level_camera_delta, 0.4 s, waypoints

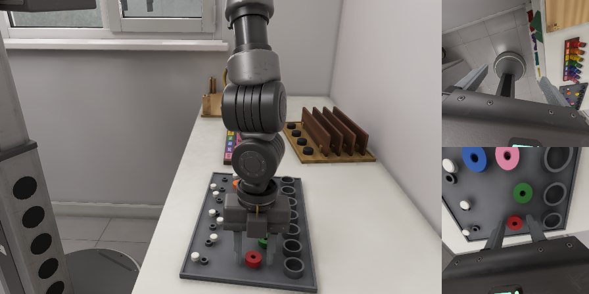R 61 443 474, 0 100 0, 100 0 -7, 46. L -295 55 1279, 0 100 0, 85 0 -52, 110. Camera 473, 0 42 91, 100 0 0

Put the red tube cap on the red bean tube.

R500500500500500500456 L500500500
